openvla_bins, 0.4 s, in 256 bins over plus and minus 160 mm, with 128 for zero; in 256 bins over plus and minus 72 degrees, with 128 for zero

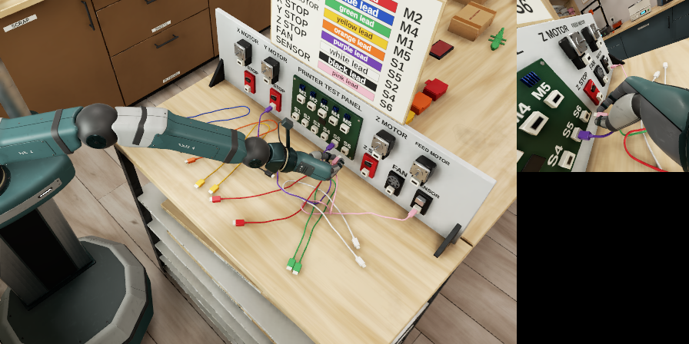R 205 -35 1212, 65 -26 71, 65 67 -35, 0, tips 9 36 124, 16 58 126, 6 45 62. Base. Camera 1009, -1 -62 -78

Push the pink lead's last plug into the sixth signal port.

89 149 110 121 125 131 0 131 128 128 128 128 128 128 128 128 128 128 128
